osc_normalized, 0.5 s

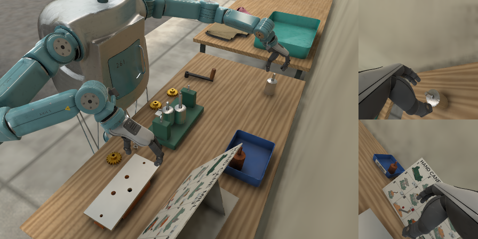R 441 -336 230, 1 0 -100, 99 16 1, 76, tips 15 1 125, 22 92 126, 4 93 126. L 655 458 147, 0 0 -100, -79 -62 0, 62, tips 15 -8 124, 21 -86 126, 4 -85 125. Base. Camera 739 -680 797, -34 64 -69, 88 48 1

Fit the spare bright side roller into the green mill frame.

[0.000, 0.000, 0.000, 0.000, 0.000, 0.000, -0.58, 0.000, 0.000, 0.000, 0.000, 0.000, 0.000, 0.000, 0.000, 0.000, 0.007, 0.005, -0.140, -0.006, 0.007, 0.533, -0.30, 0.000, 0.000, 0.000, 0.000, 0.000, 0.000, 0.000, 0.000, 0.000, 0.000, 0.000, 0.000]
